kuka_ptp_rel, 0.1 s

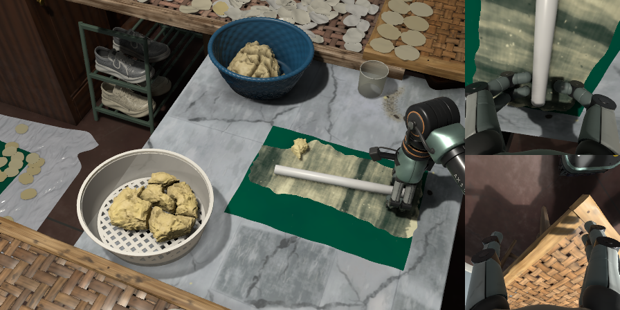R joints 1 32 111 34 -109 -79, 409 -362 93, 0 0 -100, 0 100 0, 126, tips 0 -75 146, 12 74 147, -12 74 147. L joints -6 2 107 -2 -98 145, 395 265 1, 5 8 -100, 83 -56 0, 33, tips 0 25 129, 12 -23 131, -12 -26 130. Torso joints 695. Camera -95 781 928, 60 -20 -77, -36 -93 -5

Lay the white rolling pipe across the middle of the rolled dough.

L: GRIP(19.4)
L: SET_thumb({thumb_x 0.0, thumb_y -2.5, thumb_z -1.5})
L: SET_index({index_x 0.0, index_y 2.3, index_z -1.0})
L: SET_middle({middle_x 0.0, middle_y 2.6, middle_z -1.0})
